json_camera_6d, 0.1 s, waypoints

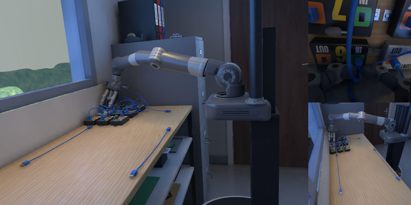R -287 16 1749, -18 97 14, -26 9 -96, 6, tips 0 -17 157, 30 114 166, 0 12 159, -30 113 166. Base. Camera 378, -9 -98 -19
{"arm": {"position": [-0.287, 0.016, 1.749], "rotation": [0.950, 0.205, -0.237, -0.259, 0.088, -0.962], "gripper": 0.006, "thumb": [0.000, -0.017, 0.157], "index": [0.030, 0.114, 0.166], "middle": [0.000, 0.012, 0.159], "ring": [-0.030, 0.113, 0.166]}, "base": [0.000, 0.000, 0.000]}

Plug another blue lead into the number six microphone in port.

{"arm": {"position": [-0.285, 0.035, 1.753], "rotation": [0.951, 0.194, -0.240, -0.259, 0.076, -0.963], "gripper": 0.000, "thumb": [0.000, -0.007, 0.152], "index": [0.030, 0.117, 0.164], "middle": [0.000, -0.005, 0.150], "ring": [-0.030, 0.112, 0.168]}, "base": [0.000, 0.000, 0.000]}
